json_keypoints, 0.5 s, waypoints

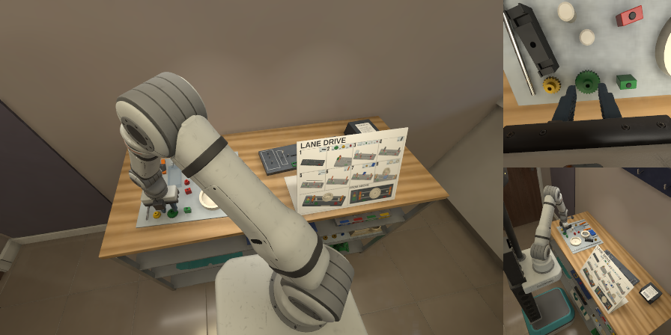R 406 391 50, 0 0 -100, -1 -100 0, 31. Base. Head -9 52. Camera -2 139 763, 61 -9 -78, -15 -99 0
{"arm": {"points": [406.7, 391.6, 169.9, 406.7, 416.9, 49.9, 405.9, 366.0, 49.9]}, "base": [0.0, 0.0, 0.000], "head": [-0.151, 0.900]}

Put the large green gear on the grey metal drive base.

{"arm": {"points": [406.8, 390.0, 151.1, 407.1, 416.0, 31.2, 406.1, 365.0, 31.0]}, "base": [0.2, 0.0, 0.000], "head": [-0.154, 0.899]}
